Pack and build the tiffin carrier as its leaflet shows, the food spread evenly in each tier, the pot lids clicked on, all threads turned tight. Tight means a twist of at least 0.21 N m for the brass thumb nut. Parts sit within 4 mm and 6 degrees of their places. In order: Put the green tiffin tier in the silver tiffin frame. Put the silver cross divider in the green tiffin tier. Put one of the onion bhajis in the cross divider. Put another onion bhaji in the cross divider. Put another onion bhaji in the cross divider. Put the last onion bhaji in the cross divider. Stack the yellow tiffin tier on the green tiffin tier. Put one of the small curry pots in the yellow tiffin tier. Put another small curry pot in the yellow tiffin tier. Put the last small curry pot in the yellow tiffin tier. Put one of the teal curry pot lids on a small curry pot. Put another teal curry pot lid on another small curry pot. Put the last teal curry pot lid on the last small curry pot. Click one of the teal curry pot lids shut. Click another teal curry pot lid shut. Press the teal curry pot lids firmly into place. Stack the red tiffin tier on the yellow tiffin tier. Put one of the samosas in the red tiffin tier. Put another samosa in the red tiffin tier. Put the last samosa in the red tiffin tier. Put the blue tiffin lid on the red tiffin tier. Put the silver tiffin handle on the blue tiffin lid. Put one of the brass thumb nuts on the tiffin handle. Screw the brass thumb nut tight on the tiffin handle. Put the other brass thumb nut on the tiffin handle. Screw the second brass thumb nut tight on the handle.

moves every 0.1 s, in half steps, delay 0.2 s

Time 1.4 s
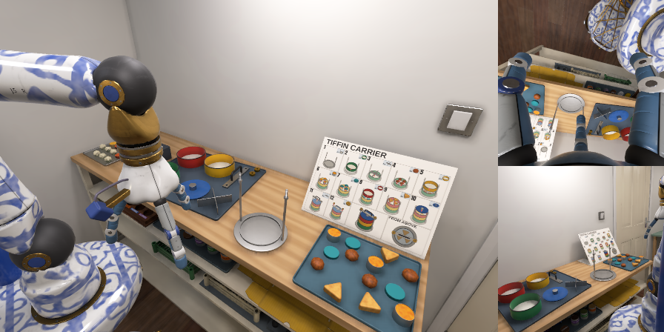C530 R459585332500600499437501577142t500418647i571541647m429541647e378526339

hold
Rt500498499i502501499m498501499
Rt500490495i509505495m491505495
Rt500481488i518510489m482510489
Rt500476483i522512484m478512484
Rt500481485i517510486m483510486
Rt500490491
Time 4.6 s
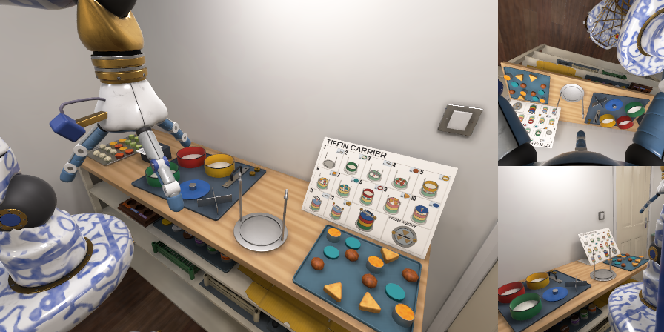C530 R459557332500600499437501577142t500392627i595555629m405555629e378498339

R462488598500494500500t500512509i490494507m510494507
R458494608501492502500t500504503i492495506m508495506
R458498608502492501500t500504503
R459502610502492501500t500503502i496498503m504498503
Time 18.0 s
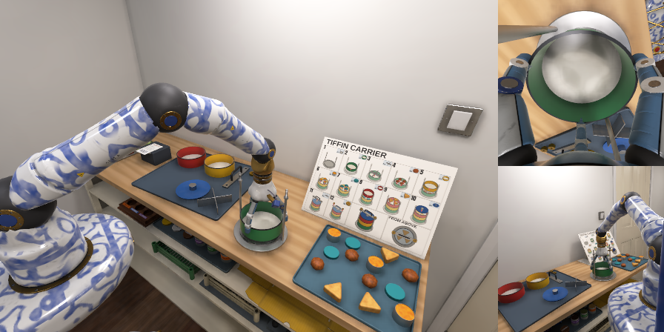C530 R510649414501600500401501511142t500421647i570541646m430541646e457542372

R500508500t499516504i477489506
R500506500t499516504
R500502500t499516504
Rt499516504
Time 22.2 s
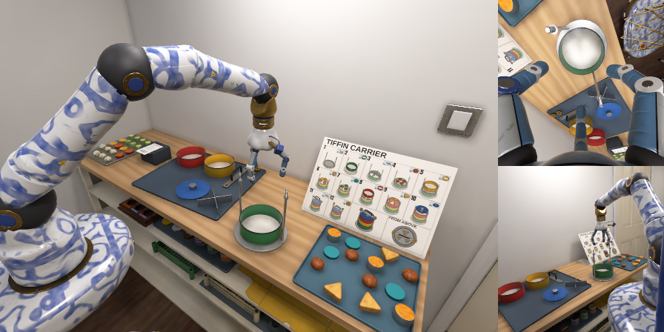C530 R510604414501600500400501510085t500443647i540523647m457524647e445524366

R502500499t500509500i489494500m511494500 B513486500
Rt500512500i489494500m511494500 B520479500
Rt500512500i495497500m511494500 B526472500
Rt500512500i495497500m505497500 B531466499
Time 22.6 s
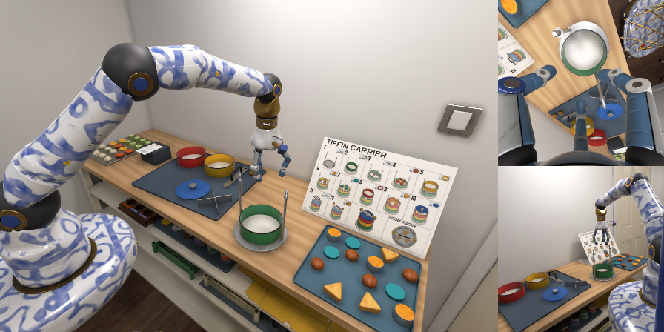C530 R515604413501600500400501510059t500454647i528516647m470518647e452524365

Rt500513500m505497500 B536461499
Ri499499500m502499500 B539458500
Rt500504498i492496497m509495497 B542455500
Rt500502500i499500500m501499500 B543454499
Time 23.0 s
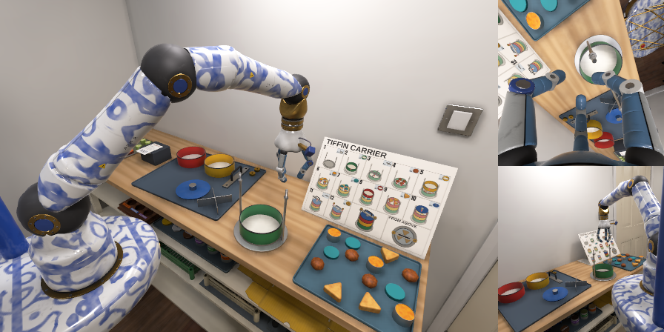C530 R535604410501600500401501510038t500470647i522513647m477513647e474524362

Rt500503499i497498499m504498499 B543454499
Rt500509498i492496497m508495497 B542455500
Rt500502500i502501500m498501500 B540457500
Rt500500501i503502501 B537461499
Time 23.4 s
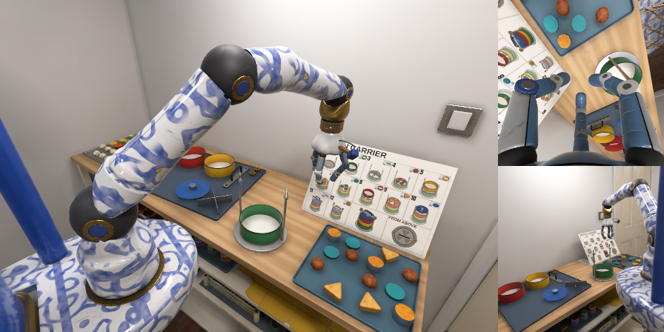C530 R558604406501600500401501510031t500474646i519511646m481511646e493524360

B531466499
B526472500
B521478500
B515485500
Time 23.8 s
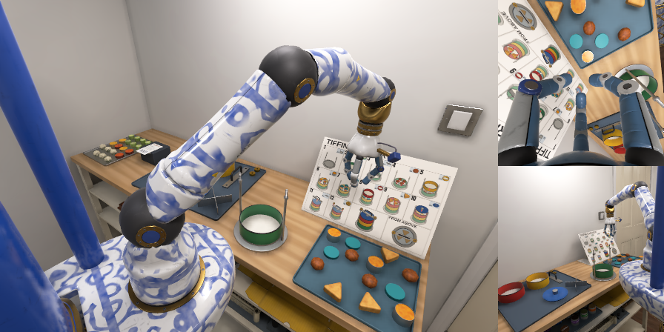C530 R583604403501600500401501510030t500476646i520512646m480511646e519524356

B507492500
hold
hold
hold
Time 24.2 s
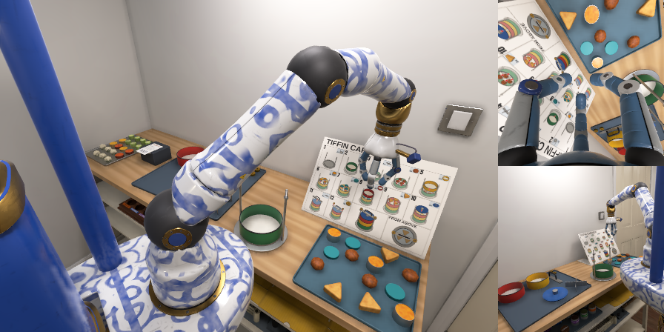C530 R590604402501600500401501510031t500476647i520512646m480512646e525524355

hold
hold
R476486509500502500500
R447474519500506500500
